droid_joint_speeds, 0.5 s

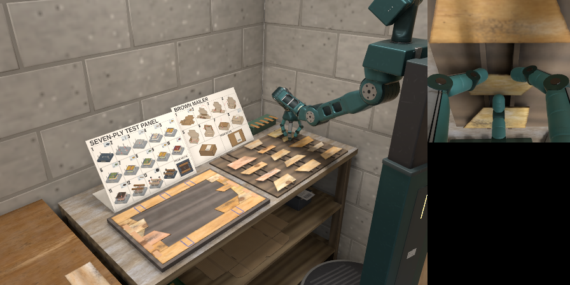R joints -1 50 52 -41 -110 -85, 607 -55 34, -1 0 -100, 27 96 0, 39, tips 0 -26 152, 24 14 152, -26 15 152. Torso joints 605. Base. Camera -765 1122 867, 80 -42 -44, -48 -88 -3

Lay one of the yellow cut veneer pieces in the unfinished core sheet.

[0.00, 0.01, 0.08, -0.02, -0.07, -0.06, 0.84, 0.000, 0.000, 0.000, 0.000, 0.000, 0.000, 0.000, 0.000, 0.000, 0.000, 0.000, 0.000, 0.000]
